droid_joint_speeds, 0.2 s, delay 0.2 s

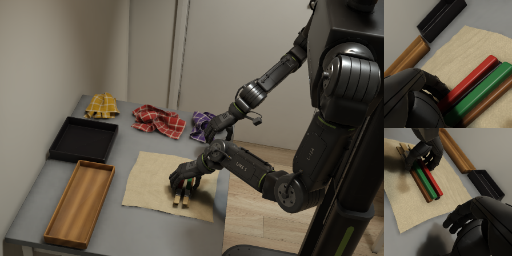R joints -7 44 -50 112 -3 -42 43, 315 -142 67, 0 0 -100, 91 42 0, 40, tips 12 13 104, 18 66 106, 3 66 105, -11 66 102, -24 68 92. L joints 3 11 -49 83 -22 -54 59, 395 33 18, 0 1 -100, -100 3 0, 49, tips 12 -11 105, 17 -72 106, 4 -72 105, -10 -70 102, -23 -73 92. Torso joints 913. Base. Camera 336 1093 1111, 5 -78 -63, -98 -15 11

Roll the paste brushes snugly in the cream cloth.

[0.00, 0.00, 0.00, 0.00, 0.00, 0.00, 0.00, 0.50, 0.000, 0.000, 0.000, 0.000, 0.000, 0.000, 0.000, 0.000, 0.000, 0.000, 0.000, 0.000, 0.000, 0.000, 0.000, 0.00, 0.00, 0.00, 0.00, 0.00, 0.00, 0.00, 0.54, 0.005, -0.038, -0.005, 0.000, 0.012, 0.000, 0.000, -0.001, 0.000, 0.000, 0.000, 0.000, 0.000, 0.000, 0.000, 0.000, 0.000, 0.000, 0.00]
